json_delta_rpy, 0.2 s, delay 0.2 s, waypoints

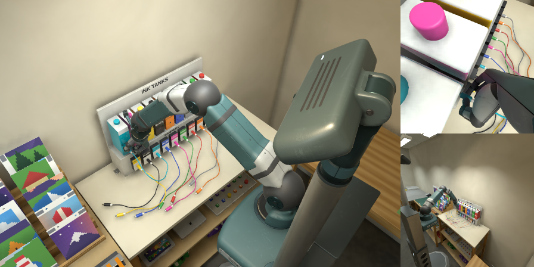R 682 105 153, 42 59 -70, -13 -72 -68, 0, tips 17 36 106, 19 56 108, 7 45 63. Base. Camera -110 531 1197, 46 -50 -74, -73 -68 1

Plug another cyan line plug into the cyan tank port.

{"arm": {"position": {"x": 6.5, "y": -1.0, "z": 0.3}, "rotation": {"roll": 1.2, "pitch": -1.4, "yaw": -2.8}, "thumb": {"thumb_x": 4.1, "thumb_y": 24.5, "thumb_z": -16.5}, "index": {"index_x": 6.0, "index_y": -24.5, "index_z": -19.3}, "middle": {"middle_x": 0.0, "middle_y": 0.0, "middle_z": -0.1}}}
